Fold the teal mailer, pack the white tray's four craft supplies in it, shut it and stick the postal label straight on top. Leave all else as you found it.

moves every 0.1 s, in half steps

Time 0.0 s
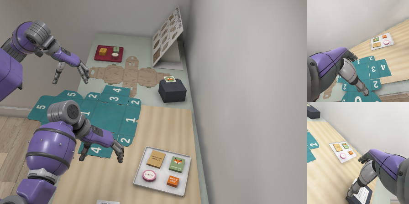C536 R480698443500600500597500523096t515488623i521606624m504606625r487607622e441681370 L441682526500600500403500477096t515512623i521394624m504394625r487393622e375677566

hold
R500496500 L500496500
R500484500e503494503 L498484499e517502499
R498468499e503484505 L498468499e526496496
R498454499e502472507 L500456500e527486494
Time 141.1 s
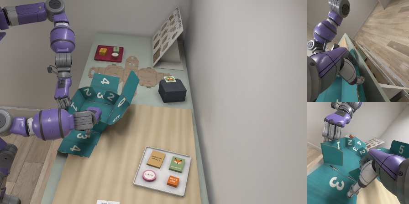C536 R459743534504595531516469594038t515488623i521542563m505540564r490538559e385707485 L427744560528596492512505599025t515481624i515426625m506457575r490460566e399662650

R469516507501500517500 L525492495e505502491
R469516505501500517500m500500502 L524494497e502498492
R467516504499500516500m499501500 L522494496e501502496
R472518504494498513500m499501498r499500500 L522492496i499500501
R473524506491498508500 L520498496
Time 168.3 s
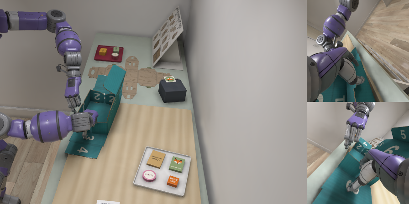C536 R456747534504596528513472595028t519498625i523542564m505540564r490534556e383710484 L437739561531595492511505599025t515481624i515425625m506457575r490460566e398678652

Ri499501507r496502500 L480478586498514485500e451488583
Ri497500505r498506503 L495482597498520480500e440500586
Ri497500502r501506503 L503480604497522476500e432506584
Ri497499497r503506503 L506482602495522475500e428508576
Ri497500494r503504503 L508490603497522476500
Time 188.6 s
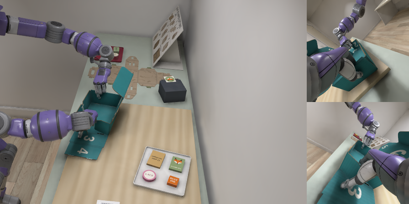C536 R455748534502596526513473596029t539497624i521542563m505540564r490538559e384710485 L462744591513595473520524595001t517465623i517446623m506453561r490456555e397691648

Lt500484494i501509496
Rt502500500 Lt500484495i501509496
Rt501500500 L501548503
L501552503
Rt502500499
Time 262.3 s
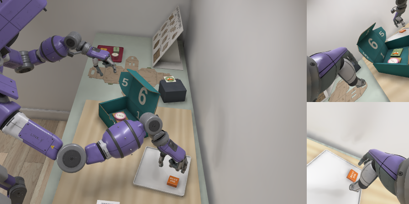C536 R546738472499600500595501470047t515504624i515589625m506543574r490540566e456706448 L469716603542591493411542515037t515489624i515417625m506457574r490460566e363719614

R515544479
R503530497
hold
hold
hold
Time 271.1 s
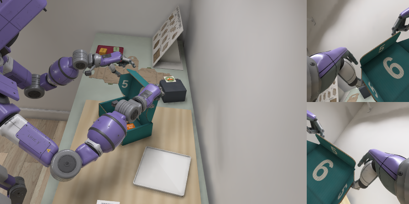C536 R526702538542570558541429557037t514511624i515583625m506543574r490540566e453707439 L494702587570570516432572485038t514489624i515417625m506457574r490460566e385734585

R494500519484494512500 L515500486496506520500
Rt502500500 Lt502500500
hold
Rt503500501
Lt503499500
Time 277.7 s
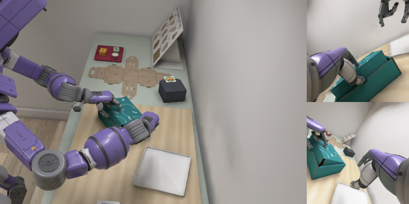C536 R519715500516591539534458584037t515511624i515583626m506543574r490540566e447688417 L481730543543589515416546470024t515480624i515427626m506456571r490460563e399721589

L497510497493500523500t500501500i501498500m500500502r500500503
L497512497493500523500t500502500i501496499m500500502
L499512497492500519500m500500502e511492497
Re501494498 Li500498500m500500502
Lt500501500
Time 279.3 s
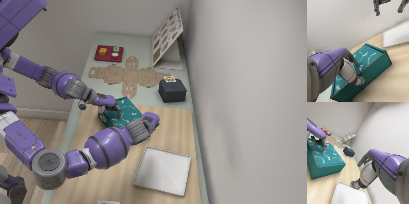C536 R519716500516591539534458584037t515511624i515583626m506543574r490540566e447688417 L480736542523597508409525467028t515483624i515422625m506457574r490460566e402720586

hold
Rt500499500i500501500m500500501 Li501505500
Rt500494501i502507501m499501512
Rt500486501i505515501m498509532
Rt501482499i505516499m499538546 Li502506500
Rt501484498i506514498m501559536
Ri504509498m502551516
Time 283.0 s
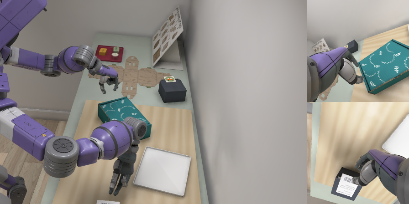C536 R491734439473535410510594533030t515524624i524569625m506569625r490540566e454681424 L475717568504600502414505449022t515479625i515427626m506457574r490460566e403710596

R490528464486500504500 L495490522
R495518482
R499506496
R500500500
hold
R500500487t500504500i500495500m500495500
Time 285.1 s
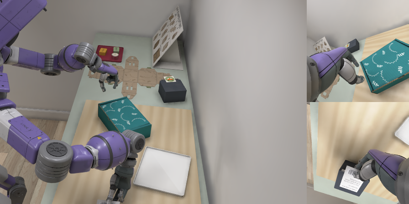C536 R489737427472531409509595529000t515539624i524550626m507552625r490540565e450681418 L474716570503600502415504447022t515479625i515427626m506457574r490460566e403709597

R500486494i498493497r500500497
R499476489r500500497
R499468483i499494498r500500497
R498462479t502508497m500491496r500500497
R498458479
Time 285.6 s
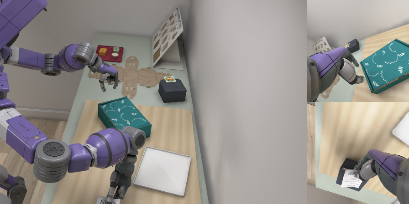C536 R490731425472532409509595530000t514541624i524549625m506557628r490540560e449679416 L474716570503600502415504447022t515479625i515427626m506457574r490460566e403709597

R498452479r500501497
R496446480
R496440480i498496498m499485492r500501498e492470487
R498434480t502508497m498483492r500501498e493458489
R500450485t502511496i497493497m499496498r500501499e492464491
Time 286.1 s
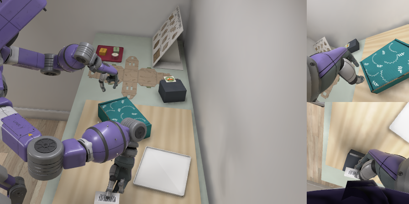C536 R489716420472531409510595530000t514541623i524550625m507553626r490542556e446672413 L474716570503600502415504448022t515479625i515427626m506457574r490460566e403709597

R500478492t502511497i497492497m499498500r500501499e499480497
Rt502507498i498493497m500499500
R500502500t502508498
hold
R502500515500508500500 L502500501
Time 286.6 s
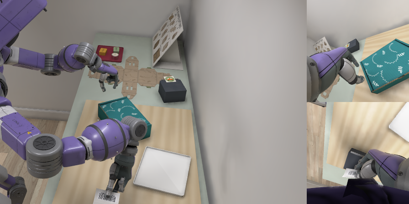C536 R489715420471531409509595529000t514541624i524550625m507555627r490543556e446670412 L474716570503600502415504447022t515479625i515427626m506457574r490460566e403709597

R507498544501524498500e529484534
R510496568503536499500e539474550 L504504501
R512492575503540499500e541476557 L504504501
R510496574503540499500e537488556 L503504499
R511494573503540497500e533488554 L503500497
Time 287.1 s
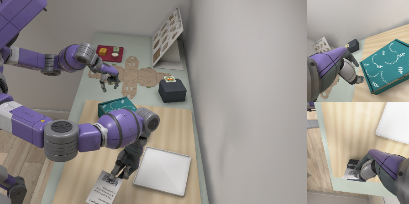C536 R490715437445533423519594527000t514541624i524550625m507555627r490543556e455666424 L475716570503600502415504447022t515479625i515427626m506457574r490460566e403709597

R510494570503538497500e528488551 L503504499
R510492570503540499500e526486552
R509494566503540499500 L502504501
R510492562501540498500 L504502499
R508492561503540499500
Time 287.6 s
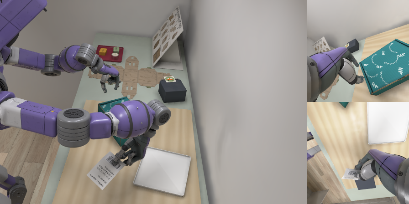C536 R492713455422535447529594519000t514541624i524550625m507555627r490543556e461664437 L476717570503600502415504447022t515479625i515427626m506457574r490460566e403709597

R509492559503538499500e513486540 L503502499
R509492559503538497500e510484535 L502504501
R509490559501538496500e508492530 L502504501
R507494559503540499500e509502526 L503504499
R507494559503540499500 L503504499
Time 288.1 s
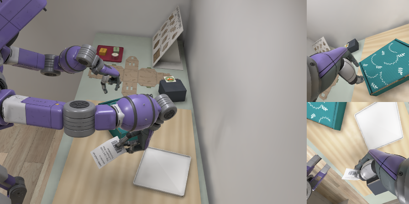C536 R494711472410537477536593510000t514541624i524550625m507555627r490543556e464662445 L477718570503600502415504448022t515479625i515427626m506457574r490460566e403709596

R508494555503540499500 L504502499
R506494556503540499500
R506496556503540499500 L503502499
R505496558503540497500 L503502499
R505498558503540499500t502508497i498492497m500496498 L503504499
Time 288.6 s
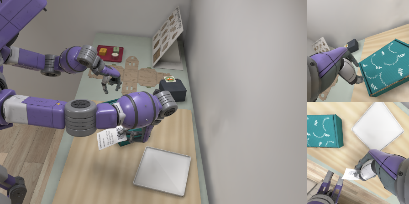C536 R495710486408538507538592500000t514541624i524550625m507555627r490543556e464663448 L477718570503600502415504447022t515479625i515427626m506457574r490460566e403709596

R505500558503540499500 L503504499
R503502558503540499500
R503502558501540496500e496492486 L504502501
R502504559503540499500e494498486 L504502499
R502504561503540499500 L504502499
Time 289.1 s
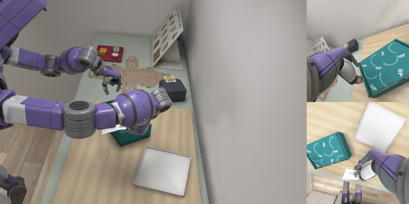C536 R496710504418539542537592487000t514541624i524549625m507555627r490543556e464663445 L478719569503600502415504448022t515479625i515427626m506457574r490460566e404709596

R500508561503540499500 L503502499
R501508559503540497500 L502504501
R500510561503540499500 L503504499
R499512563503540499500
R499516565503540499500 L503502499
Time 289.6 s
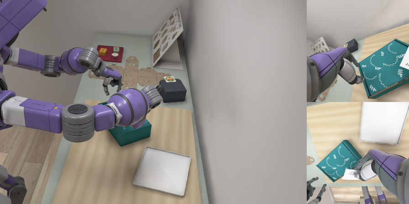C536 R497713521438539568532592476000t514541624i524549625m507555627r490543556e463664443 L479720569503600502415504447022t515479625i515427626m506457574r490460566e404710595

R498518566503542499500t503510496 L502502501
R498520568501540498500t503511496i497492497 L503502499
R496522572503540499500t503509497i497493497e502490513 L504504499
R496524572503540497500e506492521
R497524570503542497500t503510497e507494525 L502502501
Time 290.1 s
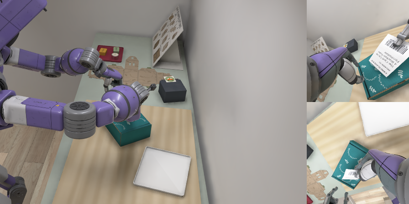C536 R497718540466539586524592468000t514541624i523549625m507555627r490543556e464663445 L480721569503600502415504447022t515479625i515427626m506457574r490460566e404710595

R495518555501532498500t503512496i498492497r500501500e505492525 L502502501
R498506527500516500500t503513495
R500502506t503510496m499495498 L500502500
Rt503508497i498493497
hold
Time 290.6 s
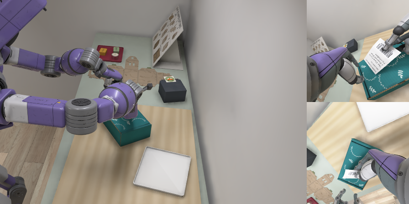C536 R497720545476538589520592466000t514540624i523548625m507555627r490543556e465662449 L480721569503600502415504447022t515479625i515427626m506457574r490460566e404710595

hold
R500500500494504506500 L505502497
R500502500490508514500 L510504495
R497504501486508517500 L511506493
R497504501486508519500 L510506495
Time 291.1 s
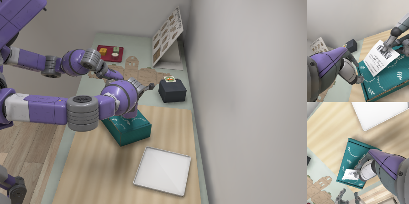C536 R497721545476543587511590459000t514541624i524548625m507555627r490543556e465662452 L481722568503600502415504448022t515479625i515427626m506457574r490460566e405710594

R497502503484508518500 L510506495
R497502501484508518500 L510506495
R497504501486508519500 L510506495
R497504501486508517500 L510506495
L508504496
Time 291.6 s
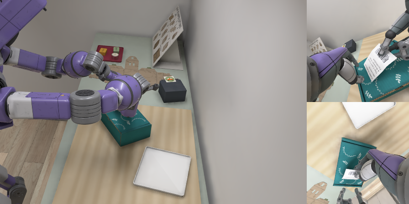C536 R496722546475550583494585447000t514541624i524548625m507555627r490543556e466661459 L484723567503600502415503448022t515479625i515427626m506457574r490460566e406710592

R500500500497502503500
hold
hold
hold
hold
R500512500511498505500 L504506493
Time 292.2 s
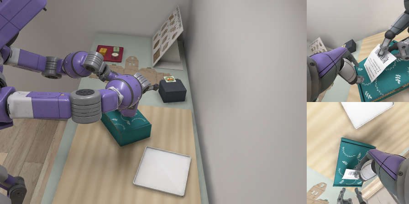C536 R496722546475550583493585447000t514541624i524548625m507555627r490543556e466661460 L484723567503600502415504447022t515479625i515427626m506457574r490460566e406710592

R501524496520496510500 L507514483
R503532490516496509500 L511524478e507502490
R505528489 L513530477e507496498
R504522495 L512534483e505494504
R503516497 L508536488
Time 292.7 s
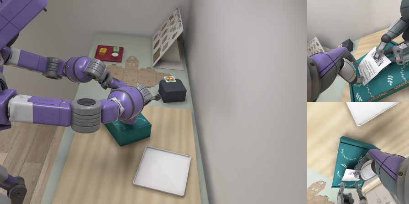C536 R497728544471541587489589455000t514541624i524548625m507555627r490543556e467668458 L487730562503600502415504447022t515479625i515427626m506457574r490460566e407709591

L504532493
R501502498 L502524494
L501518498
L500514500
hold
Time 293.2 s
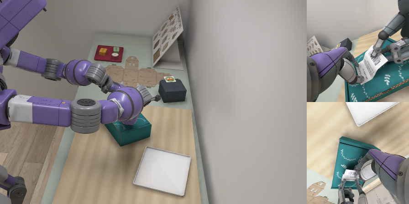C536 R497729544471541587490589455000t514540624i524549625m507555627r490543556e467669458 L487734561504600502415504448022t515479624i515427626m506457574r490460566e407711590

L499514502
hold
hold
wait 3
R504500499
hold
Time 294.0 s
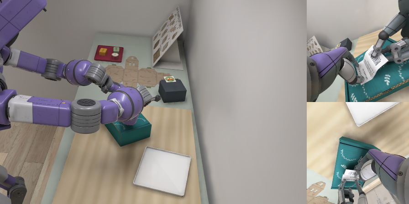C536 R497729544471541587490589455000t514540624i524549625m507555627r490543556e467669458 L487734561504600501415504448022t515479624i515428626m506457574r490460566e407711590

hold
Rt503511496 Li500501499
Rt502508498i498494498m500497499
R502498501t501503499i499498499m500499499 L499514502501500503500
Rt500499500i500501500m500501500 L499514502501500504500i500499500
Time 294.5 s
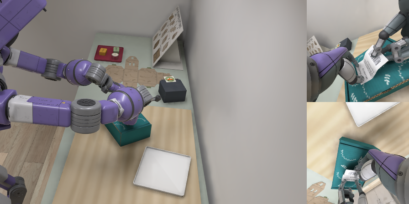C536 R497729544471541587490589455000t513540624i524549625m507555628r490543556e467669458 L487734561503600501415503448021t515478624i515429625m506457574r490460566e407711590

R502498501t500499500i500502500m500501500 Li500499501
R502498501t501499500i501504501m500502500 L500514500t500497500i500501501
Rt501499500i501506502m500503500 L504512495t501492499i501505500m500500498r500500498
Rt501495500i502511500m500506499r500499502 L508512488t501489498i501509499m500500497r500500497
Rt501491500i502517499m499508499r500499505 L513512479t501493499i501506499m500500497r500500497
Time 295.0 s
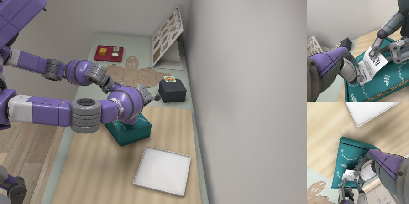C536 R497728544471541587490589455004t513536624i524552626m507559627r490543556e467669458 L488734560502600502415503447013t515473624i515432625m506457572r490460564e408711589

Rt501493500i501517497m499505498r500499505 L515512471t500500499i500502500m500500497r500500497
R501500498t501497500i500514498r500499505 L517510465t500504501i500498501m500500497r500500497
R501500496i499505500r500499505 L519510466t500505501i500495501r500499498
R504500495i499497502m500499499r500498504 L518510468t500504501i500495501
R506502495i499494502r500499503 L516510469t502504501m500500501r500500501
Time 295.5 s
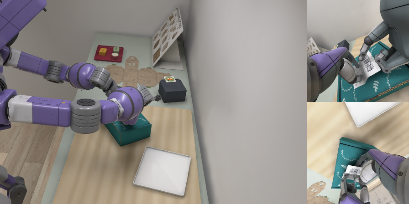C536 R497728543471541587490589455021t514530624i524568624m506563625r490541565e467669457 L492734553502600502415503447014t513474623i516433624m506457568r490459561e412709582

R507502490i500495501e499492497 L514510475t502503501i500496501m500500502r500500502
R511502485e499494496 L510510480i500496501m500500503
R515498479m501500501 Lr500500502
R516502476 Lt502503501
R517498474 Lt502502500m500500501
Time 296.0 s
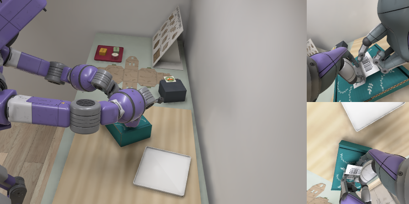C536 R500728539471541587489589455018t515530624i524563625m507564625r490540566e466668456 L495734549502600502415503448018t514476624i515430625m506457571r490459563e414708579

R519498472 Lm500500501r500500501
R520498470
R519496472 L500512500
R512498483m499500500 Lm500500501
hold
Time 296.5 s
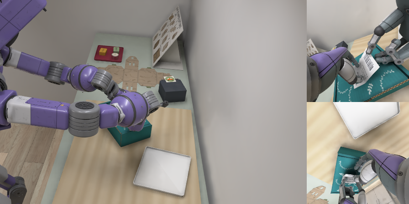C536 R504727533471541587489589455018t515530624i524563625m507564626r490540566e466669453 L495734549503600502415503448018t514477624i515431625m506457572r490459564e414708579

hold
Lr500501501
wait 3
R502502501
hold
hold
R508478467 L497512503500500500500
R513452433 L492512506
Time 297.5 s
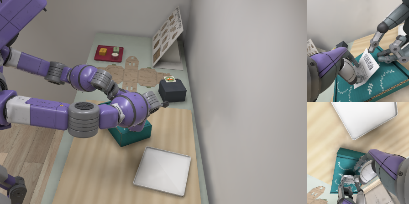C536 R505724529471541587490589455018t515530624i524563625m506564626r490540566e466668452 L494734550503600501415504448018t515477624i516430625m506457573r490460565e414709579

R506432414e482462431 L488512513e490504518
R489430419 L485512521
R482426423 L483510526
R481432427 L483510526
R488458452 L490510520
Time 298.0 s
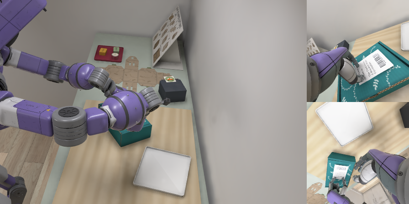C536 R502708510471541587490589455018t515530624i524563625m506564626r490540566e459660433 L492734553504600501415504448018t517476624i516430625m506457573r490460565e411709584

L493512515
hold
hold
R501500503
hold
